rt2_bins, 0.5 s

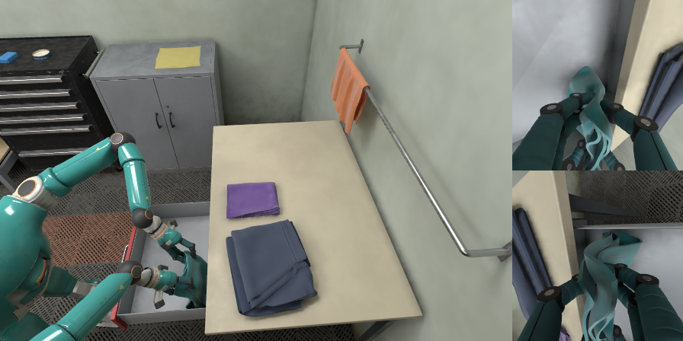R 654 63 800, 55 20 -81, -80 -17 -58, 4, tips 0 -11 145, 12 11 144, -12 9 148. L 630 170 802, 61 -13 -78, 79 17 59, 5, tips 0 12 146, 12 -10 146, -12 -10 147. Base. Camera 934 -275 1802, -9 67 -74, 99 13 0

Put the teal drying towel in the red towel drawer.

0 91 120 93 121 139 125 255 128 128 128 128 128 128 128 128 128 92 120 93 122 138 126 255 128 128 128 128 128 128 128 128 128 128 128 128
